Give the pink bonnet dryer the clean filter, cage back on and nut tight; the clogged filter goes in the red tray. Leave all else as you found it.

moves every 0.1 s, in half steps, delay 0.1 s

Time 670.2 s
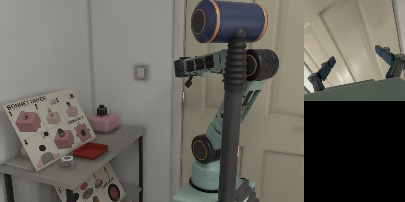C513 R573532583560507580421487561138e577517453

hold
R500496500
R500486500e500486500
R500470500e500468500
R500458500e500458500
R500450500e500458500
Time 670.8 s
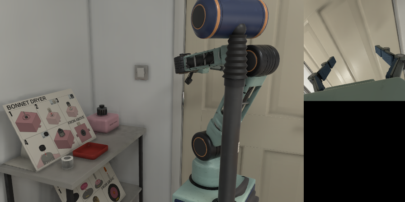C513 R573528583560507580421487560138e577514453

R500450500e500460500
R500456500e500460500
R500460500e500460500
R500460500e500460500
R500462500e500460500
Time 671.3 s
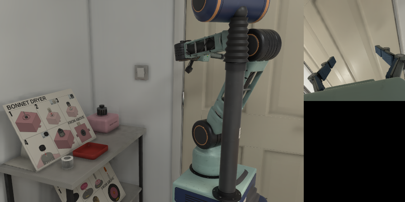C513 R573515583560507580421487561138e577502453

R500462500e500458500
R500460500e500458500
R500460500e500460500
R500462500e500460500
R500470500e500458500
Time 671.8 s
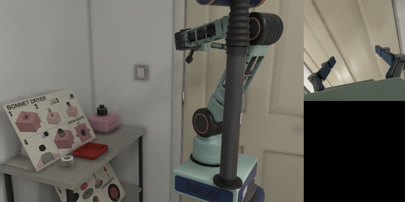C513 R573504583560507580421487561138e577491453

R500482500e498468502
hold
hold
hold
hold
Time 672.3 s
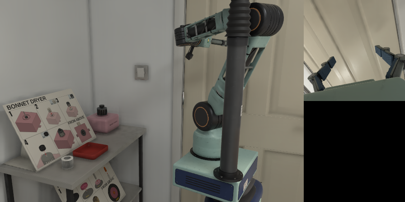C513 R573501583560507580422487561138e577485453

hold
B502499503
B507495513
B514489528
B521483543
B527478554
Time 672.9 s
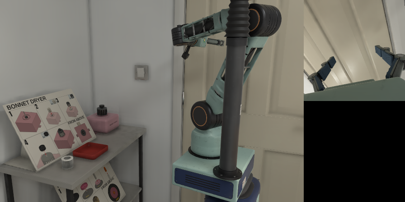C513 R566501588555507583418487556138e577485457

B533475563
B536473569
B538472573
B538472574
B536474570
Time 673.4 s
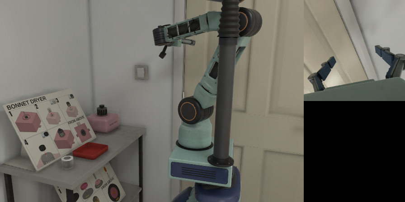C513 R531501607533507594407487534138e575485482

B532476563
B527479553
B521484542
B514489528
B507495514
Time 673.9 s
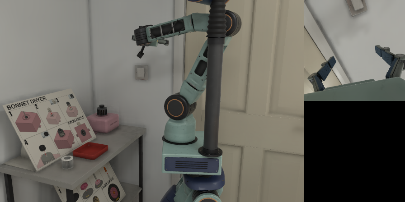C513 R499501616514507599402487515138e567485504

hold
hold
hold
hold
hold
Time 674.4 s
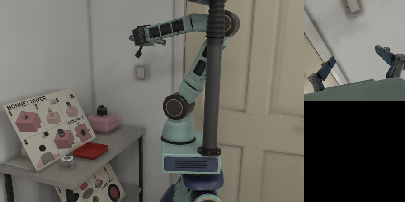C513 R497501616512507599402487513138e566485506

hold
R492500510499494512460
R482502525498486528460
R471504541494478546460
R460510551491472563460
R448520552481468578460
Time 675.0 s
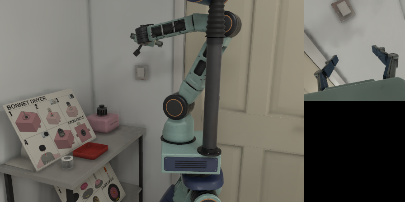C513 R493502621501510599405468505116e568486507

R443532547471466586460
R439542538463470586464
R436552531457474585500
R434560523447480583500e509498555
R432566514440486579500e503496560
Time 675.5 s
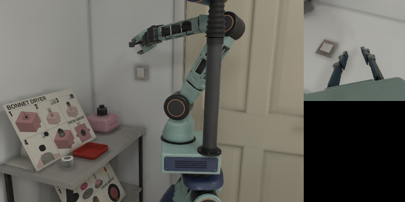C513 R478511633463522590454411503052e572487516

R431566508437492574500
R429568505432498571500
R429568505429506565500
R427566505425514562500
R429560507426524560500e436478550
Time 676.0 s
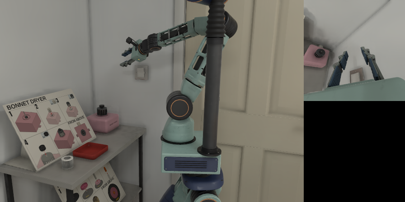C513 R460528636439535571518419556052e568484532

R432550510429534554500e426478541
R435532517436544550500e419478534
R436516523443550547500
R443498527454554543500
R449482528465558541500
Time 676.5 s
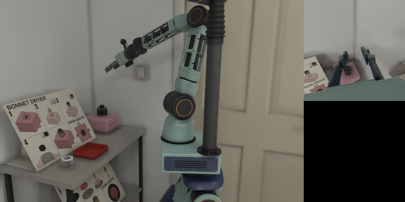C513 R442539641441546567568484571052e547478542

R451470526473564541500
R449462528478570544500
R447470528479576549500
R450492524479580549500
R459522520480580547500
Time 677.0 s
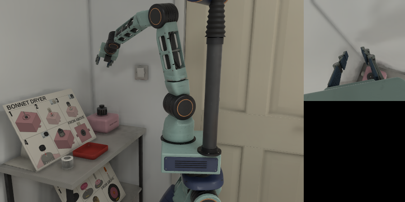C513 R429532648469547583593532517052e506477526

R470556514474578544500
R484584509468578542500
R497602505463574539500
R505608497457572540500
R511604488451570539500
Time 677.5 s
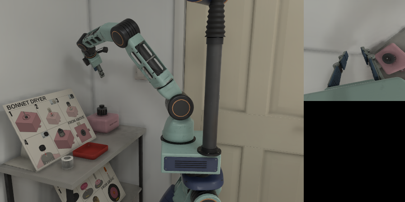C513 R422548652509564576558559443052e471495531

R514590481445566537500
R514568474445560535500
R510544472450552534500
R508522471454542531500
R505510475460534526500
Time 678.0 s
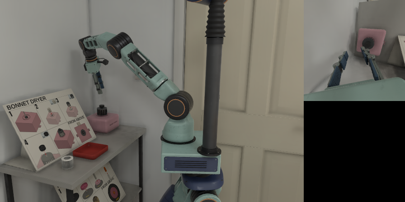C513 R425570646515595529494530405052e466506555

R504510480467528522500
R501516484474520517500
R502518490485510511500
R501518496
R500510498
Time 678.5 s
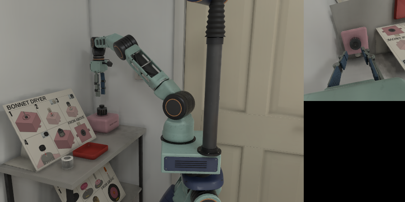C513 R425575641500600500469500405052e471508566

R500504500
R500500502500500500500
hold
hold
hold
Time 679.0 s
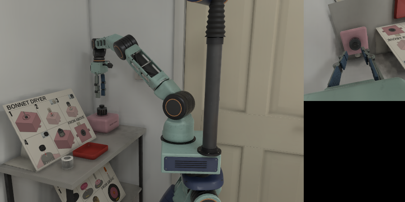C513 R425576641500600500469500405052e470508566

R504522493
R507546487
R504556489
R503550495
R502540498
